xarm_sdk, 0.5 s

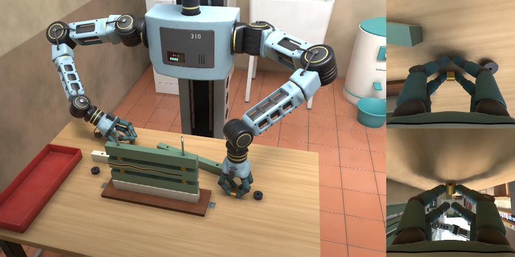R 309 -177 32, 0 83 -55, -100 0 0, 15, tips 19 -15 131, 19 16 131, -19 9 128, -19 -9 128. L 453 241 15, 1 1 -100, 14 99 1, 5, tips 19 12 130, 19 -9 129, -19 -14 131, -19 15 131. Base. Camera 1229 345 839, -77 -23 -60, -26 96 -4
right.set_servo_cartesian([309.3, -176.6, 31.6, 179.7, 56.4, -90.1])
right.set_gripper_position(114)
right.move_thumb(19.0, -15.1, 130.8)
right.move_index(18.6, 16.0, 131.3)
right.move_middle(-18.6, 8.5, 128.1)
right.move_ring(-18.6, -8.7, 128.4)
left.set_servo_cartesian([453.4, 240.8, 15.1, 179.6, 0.5, 172.1])
left.set_gripper_position(40)
left.move_thumb(19.0, 12.0, 130.2)
left.move_index(18.6, -9.5, 129.2)
left.move_middle(-18.6, -14.2, 130.7)
left.move_ring(-18.6, 14.7, 130.7)
base.move(0.0, 0.0, 0.0)

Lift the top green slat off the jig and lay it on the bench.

right.set_servo_cartesian([308.1, -173.4, 79.6, 179.4, 47.4, -90.3])
right.set_gripper_position(270)
right.move_thumb(19.0, -25.8, 130.7)
right.move_index(18.6, 26.7, 131.1)
right.move_middle(-18.6, 23.7, 130.3)
right.move_ring(-18.6, -24.3, 130.6)
left.set_servo_cartesian([454.4, 239.6, 41.2, 179.7, 0.1, 166.0])
left.set_gripper_position(268)
left.move_thumb(19.0, 26.0, 131.2)
left.move_index(18.6, -24.7, 130.6)
left.move_middle(-18.6, -26.2, 130.7)
left.move_ring(-18.6, 25.6, 130.7)
base.move(-0.2, 0.0, 0.0)
